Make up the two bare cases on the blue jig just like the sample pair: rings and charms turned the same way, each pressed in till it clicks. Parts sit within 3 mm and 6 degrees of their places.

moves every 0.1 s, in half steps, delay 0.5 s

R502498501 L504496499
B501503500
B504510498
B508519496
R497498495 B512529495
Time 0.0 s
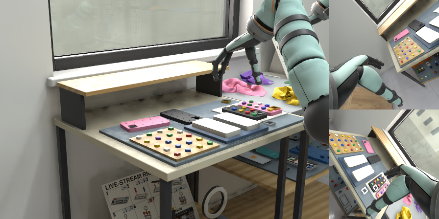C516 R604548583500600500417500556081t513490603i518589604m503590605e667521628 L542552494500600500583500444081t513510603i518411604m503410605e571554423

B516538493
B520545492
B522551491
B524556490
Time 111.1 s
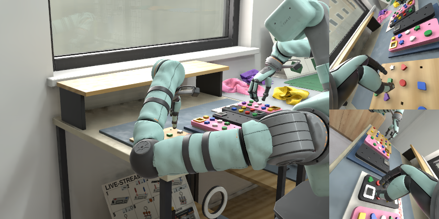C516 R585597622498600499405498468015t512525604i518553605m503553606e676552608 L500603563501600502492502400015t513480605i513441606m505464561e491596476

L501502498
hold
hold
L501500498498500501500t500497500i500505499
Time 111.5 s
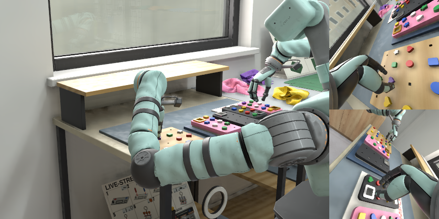C516 R585598622498600499405498468015t512525604i518553605m503553606e676552608 L495610562501600502492502400015t513480605i513441606m505464562e492600474

L501502498t500495500i500507500
Lt500495500
Lt500495500i500505500
Lt500496500i500507500
Lt500495500i501507500
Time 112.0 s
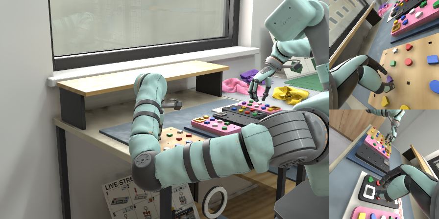C516 R585598622498600499405498468015t512525604i518553605m503553606e676552608 L495611562500600502492502400015t513480605i513442606m505464562e492601474

Lt500497499i500505498
Lt500493498i501508497m500500498
Lm500500497
Lt500490498i501509498
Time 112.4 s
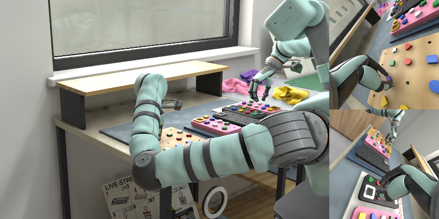C516 R585598622498600499405498468015t512525604i518553605m503553606e676552609 L495611562500600501492501400006t513475605i513448606m505464562e492601474

Lm500500497
Lm500500497
L501492498
L501482498
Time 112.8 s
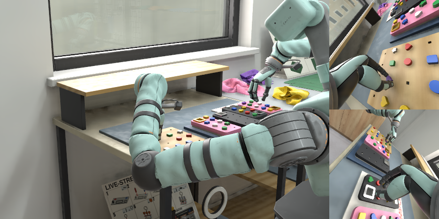C516 R585598622498600499405498468015t512525604i518553605m503553606e676552609 L495611562500600501492501400006t513475605i513450606m505464560e492601474

L504466499m500500498
L514452498
L542454503
L569466511t502491498i502510497m500499498
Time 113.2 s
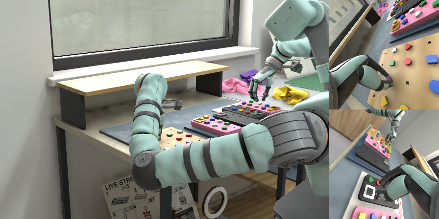C516 R585598622498600499405498468015t512525604i518553605m503553606e676552609 L495611562500600501492501400005t512474605i513450606m505463557e492600474

L585480515e507494535
L593490515e512502538
L595496514
L595496514
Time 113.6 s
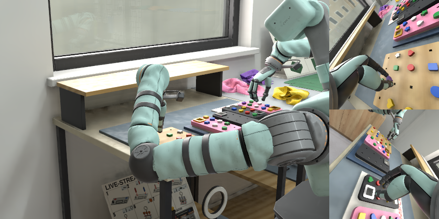C516 R585597622498600499405498468015t512525604i518553605m503553606e676552608 L500603563500600501492501400005t512474605i513450606m505463556e491595476

L595496514501500498500
L593496515
L592496513e527496553
L588496512
